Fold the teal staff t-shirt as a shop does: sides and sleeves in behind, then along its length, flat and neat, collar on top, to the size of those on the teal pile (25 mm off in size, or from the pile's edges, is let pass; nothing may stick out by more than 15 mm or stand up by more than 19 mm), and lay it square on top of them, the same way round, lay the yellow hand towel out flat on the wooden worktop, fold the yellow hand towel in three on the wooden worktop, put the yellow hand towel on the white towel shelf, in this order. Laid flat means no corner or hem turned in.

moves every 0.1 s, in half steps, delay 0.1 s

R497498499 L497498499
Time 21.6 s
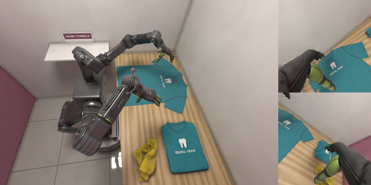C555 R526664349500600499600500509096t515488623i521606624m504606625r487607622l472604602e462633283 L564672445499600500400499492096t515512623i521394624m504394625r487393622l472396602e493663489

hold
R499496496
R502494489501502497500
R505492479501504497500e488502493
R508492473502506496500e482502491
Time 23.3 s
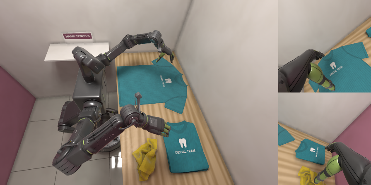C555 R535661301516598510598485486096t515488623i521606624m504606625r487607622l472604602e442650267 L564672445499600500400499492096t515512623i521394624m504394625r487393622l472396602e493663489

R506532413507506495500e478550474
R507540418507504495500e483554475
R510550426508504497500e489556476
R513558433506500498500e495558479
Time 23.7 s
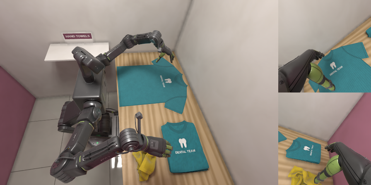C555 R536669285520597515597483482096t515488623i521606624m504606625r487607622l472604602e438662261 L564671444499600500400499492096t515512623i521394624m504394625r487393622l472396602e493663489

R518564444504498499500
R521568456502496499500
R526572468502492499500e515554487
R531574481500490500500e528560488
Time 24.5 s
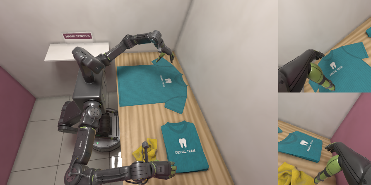C555 R551702272518597519598483496096t515488623i521606624m504606625r487607622l472604602e448685256 L564672444499600500400499492096t515512623i521394624m504394625r487393622l472396602e493663489

R545560530488480501500
R543552534486480500500e548524506
R542544537483480500500e547512509 Le499498498
R542536537482478498500e547504509
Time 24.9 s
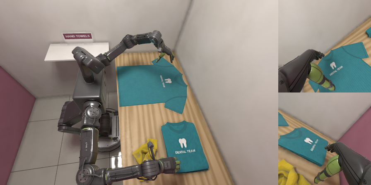C555 R560713277515598513598484511096t515488623i521606624m504606625r487607622l472604602e458690258 L564671444499600500400499492096t515512623i521394624m504394625r487393622l472396602e493663489

R547530541476476497500e552498513 Le500502500
R541526539476478497500e548492513 Le502502499
R534520532476480497500e541490513 Le502504499
R532514529478480496500e537486516
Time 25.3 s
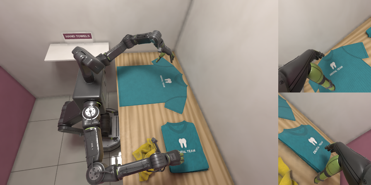C555 R569720284515599500595486529096t515488623i521606624m504606625r487607622l472604602e468689261 L564672445499600500400499492096t515512623i521394624m504394625r487393622l472396602e493663489

R529508524478482496500e535484515
R525504519476484497500e532480515
R523500516476486497500e530476516
R522494511478486496500e523480513
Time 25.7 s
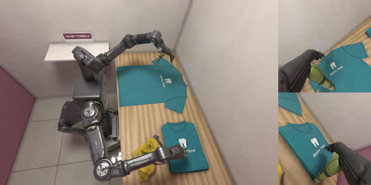C555 R576722288518597485589490544096t515488623i521606624m504606625r487607622l472604602e475684264 L564671444499600500400499492096t515512623i521394624m504394625r487393622l472396602e493663489

R519492506478488496500e521480513
R515494504481490496500e517480510
R514492503483490497500e514480510
R511490502483492497500e514482510
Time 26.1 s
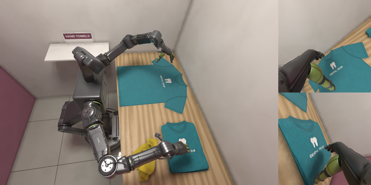C555 R581721289523593471584496554096t515488623i521606624m504606625r487607622l472604602e479680266 L564671444499600500400499492096t515512623i521394624m504394625r487393622l472396602e493663489

R507490500486494497500e507484507
R506492501489496498500e510488508
R503492501492496498500e509492506
R501494502e505494504
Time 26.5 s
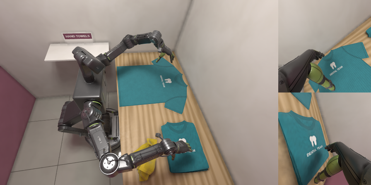C555 R583720288525590464582500557096t515488623i521606624m504606625r487607622l472604602e481677267 L564672444499600500400499492096t515512623i521394624m504394625r487393622l472396602e493663489

R500496500
hold
hold
hold
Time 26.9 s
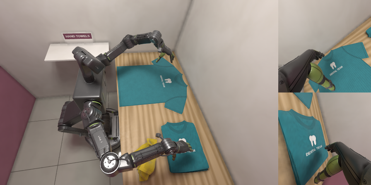C555 R583720288526589463582500557096t515488623i521606624m504606625r487607622l472604602e481677267 L564672444499600500400499492096t515512623i521394624m504394625r487393622l472396602e493663489

hold
R497496502
R495494503
hold
R498494504
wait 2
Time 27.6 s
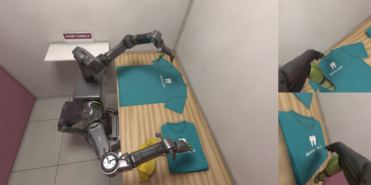C555 R583719288526589463582500557096t515488623i521606624m504606625r487607622l472604602e481677267 L564672444499600500400499492096t515512623i521394624m504394625r487393622l472396602e493663489

Rt500504501i500496501m500495500r500495500l500497502 L492504496500498500500t500496501i500504501m500505500r500505500l500503502
Rt500512501i500488501m500488500r500488500l500491505 L484510487499496498500t500489501i500512501m500512500r500512500l500509505
Rt500511501i500487501m500488500r500488500 L475518478499496498500i500513501m500512500r500512500
Rt500513500i500488500m500488500r500488500l501491504 L469524473497494499500t500487500i500512500m500512500r500512500l501509504
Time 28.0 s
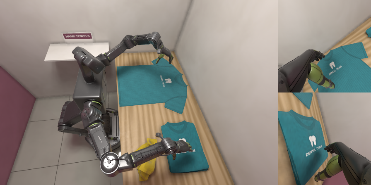C555 R583719288526589463582500557083t515498624i521595626m504596625r488596622l472597606e481677267 L561674441500600499400500490083t515503624i521405626m504404625r488403622l472403606e493664490

Rt500511500i500490500m500488500r500488500l501490503 L462532465497492499500t500488500i500510500m500512500r500512500l501510503
Rt500511501i500495500m500497500r500494500l501494502 L457536459497490499500t500494501i500502500m500502500r500507500l501506502
Rt500505500i500497500m500497500r500497500l500495501 L456536457497490499500t501479499i500511500m500507500r500505500l500505501
Rt500512500i500495500m500497500r500498500 L457536454497490499500t500493500i500503500m500502500
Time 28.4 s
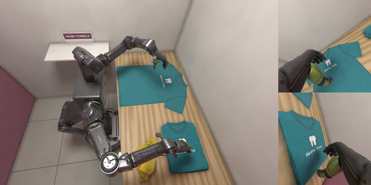C555 R583719288526589463582500557063t515510625i521586626m504588625r488587622l473588609e481677267 L552683431501600497402500482056t516486625i521416626m504413625r488414622l473412609e494667490

Rt501525496i500487499m500492499 L457536454497490499500t501479497i500511499m500507499e506498491
Rt500503500i500497500m500498500 L456536457497490499500t499508500i500498500m500501500e499480491
Rt500491500i500503500m500499500 L456536457497490499500e499476488
Rm500502500 L455538456497490499500e502476482
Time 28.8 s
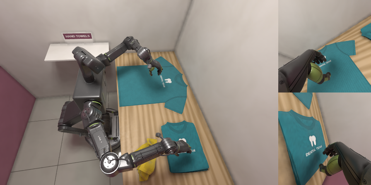C555 R583719288526589463582500557053t515515624i521582626m504584625r488585622l473587609e481677267 L543691421502600496403501474056t515488624i521417626m504416625r488415622l473413609e494665488

L457536454497490499500e509484477
L458536456497490499500e510480472
R498496501 L456536457497490499500e509476470
L455536456497490499500e513480462
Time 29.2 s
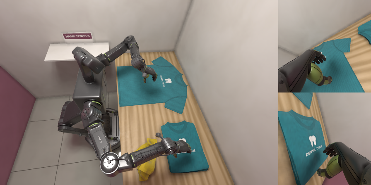C555 R583719288526589463582500557060t515510624i521584625m504585625r488585622l473587609e481677267 L535699412503600495405501468060t515491624i521416626m504416625r488415622l473413609e496660482

L455536456497490499500e512476458
L456536457497488499500e512476453
L456536457496488501500e513480448
L457538454497490499500e511476442
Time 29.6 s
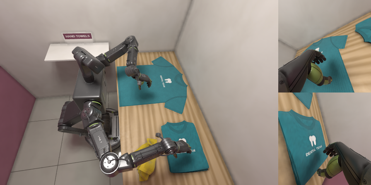C555 R583719288526589463582500557060t515510624i521584625m504585625r488585622l473587609e481677267 L524708401504600493409501459060t515491624i521416626m504416625r488415622l473413609e499655472

L458536456497490499500e510480437
L456536457497490499500e516494438
L460532462497492499500
L469526468497492499500
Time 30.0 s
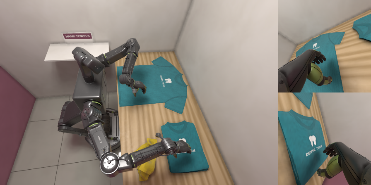C555 R583719288526589463582500557060t515510624i521584625m504585625r488585622l473587609e481677267 L516716391505600492412501452060t515491624i521416626m504416625r488415622l473413609e502653459

L477520477
L483512485498496501500
L488506493
hold
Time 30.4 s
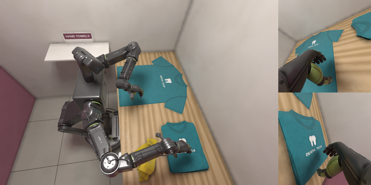C555 R583719288526589463582500557060t515510624i521584625m504585625r488585622l473587609e481677267 L513719388505599491413500450060t515491624i521416626m504416625r488415622l473413609e503654453

hold
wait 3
L497496502
hold
hold
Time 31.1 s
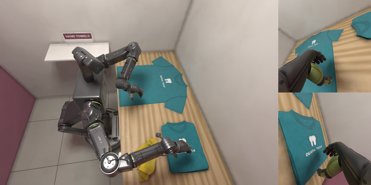C555 R583719288526589463582500557060t515510624i521584625m504585625r488585622l473587609e481677267 L513719388505599491413500450060t515491624i521416626m504416625r488415622l473413609e503654453

hold
B500500502
B501501509
B502502518
B503503528
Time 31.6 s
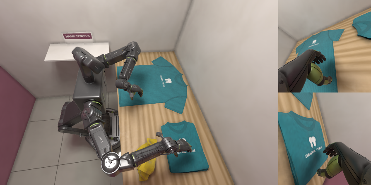C555 R586719293527589464580500560060t515510624i521584625m504585625r488585622l473587609e485677269 L513719391505599491415500448060t515491624i521416626m504416625r488415622l473413609e502654455

B505504537
B506505545
L499498503 B506506552
B507507559
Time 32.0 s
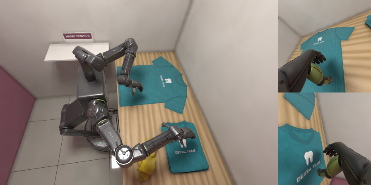C555 R600719317531589468572500570060t515510624i521584625m504585625r488585622l473587609e502677280 L514719405506599492422500437060t515491624i521416626m504416625r488415622l473413609e494654467

B507507566
B508508571
B509508575
B509509577
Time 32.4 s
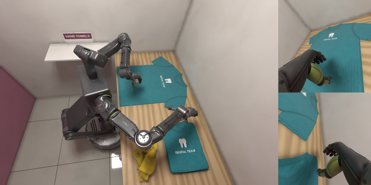C555 R614719359537589475555500583060t515510624i521584625m504585625r488585622l473587609e527677303 L512719427508599493438500422060t515491624i521416626m504416625r488415622l473413609e479654483

B509509579
R496496501499500498500 B509509580
B509509580
B509509578
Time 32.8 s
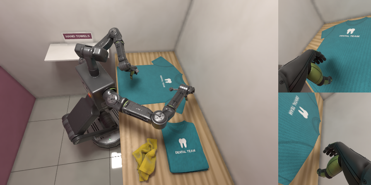C555 R619719416543589486531500595060t515510624i521584625m504585625r488585622l473587609e548677334 L502719453509599496461500408060t515491624i521416626m504416625r488415622l473413609e458654498

B508509575
L497498499502500499500 B508508571
B508507567
B507507561
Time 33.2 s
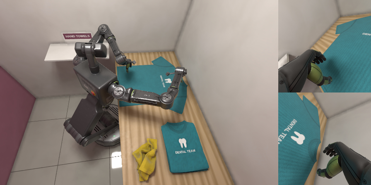C555 R612719460545589495510500600060t515510624i521584625m504585625r488585622l473587609e560677365 L490719472510599499482500402060t515491624i521416626m504416625r488415622l473413609e437654505

B506506554
B505505546
B505504538
B504503529
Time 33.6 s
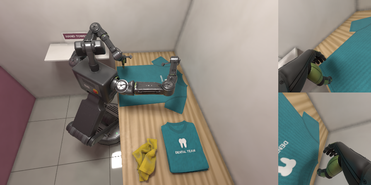C555 R604719484545589501497500600060t515510624i521584625m504585625r488585622l473587609e565677387 L481719481510599500494500400060t515491624i521416626m504416625r488415622l473413609e422654508

B502502520
B501501510
hold
hold
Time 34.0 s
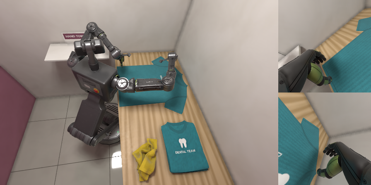C555 R600719492545589503494500600060t515510624i521584625m504585625r488585622l473587609e565677393 L478719483510599500498500400060t515491624i521416626m504416625r488415622l473413609e419654509

hold
hold
hold
R505500504 L494502499
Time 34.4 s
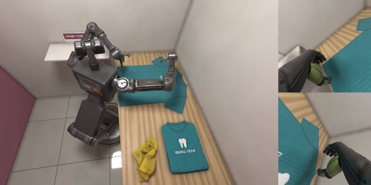C555 R601719491545589503494500600060t515510624i521584625m504585625r488585622l473587609e565677393 L479719483510599500498500400060t515491624i521416626m504416625r488415622l473413609e419654509

R514506510502500499500 L492508498
R523512516503498501500 L489514498
R528518520503498501500 L484520499500498500500
R533526523504498499500 L483526497
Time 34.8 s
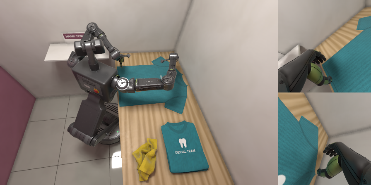C555 R606722495545589505493499600060t515510624i521584625m504585625r488585622l473587609e565678397 L477722483510599500498500400060t515491624i521416626m504416625r488415622l473413609e419655509

R536532524504498499500 L483532497501498502500
R536536521504498499500 L483538497501498502500
R534538521504498499500 L486540497
R528540517504498499500 L487542499500498500500
